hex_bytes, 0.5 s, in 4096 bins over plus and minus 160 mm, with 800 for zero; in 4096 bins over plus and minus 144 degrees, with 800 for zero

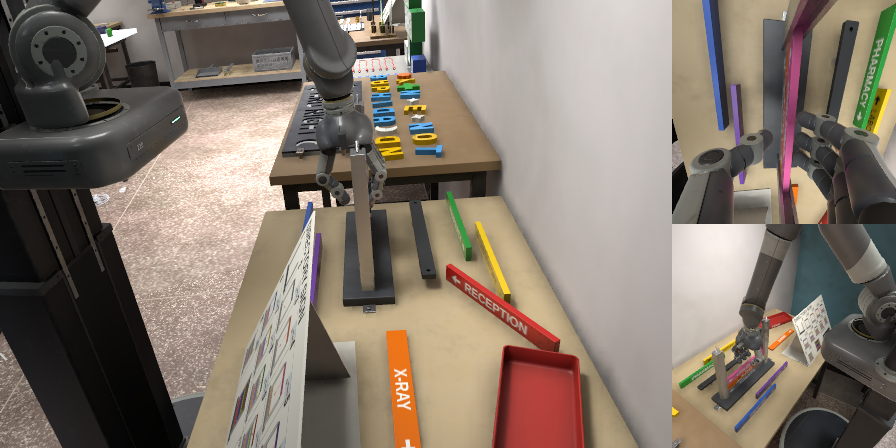R -2 465 973, 10 99 -1, 99 -10 -3, 28, tips 0 -27 176, 30 25 178, 0 25 178, -30 25 178. Base. Camera 623, -5 48 88, 100 9 0

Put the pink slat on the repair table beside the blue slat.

8428509C27FF803801EBA80085D802800765803800771803800765803800800800
